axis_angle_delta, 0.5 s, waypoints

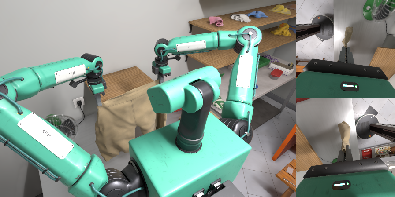R 516 -183 1413, -1 0 -100, -100 -1 1, 3. L 510 163 1414, 0 1 -100, 100 1 0, 3. Base. Camera -207 284 1974, 70 -38 -61, -47 -88 1

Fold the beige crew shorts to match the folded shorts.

right position: -5.0 -0.4 -0.2; rotation: -0.03 -0.10 0.99 0.7; gripper: 0.0
left position: -5.6 -0.3 -0.1; rotation: -0.10 -0.09 0.99 1.1; gripper: 0.1
base: 0.0 0.0 0.0
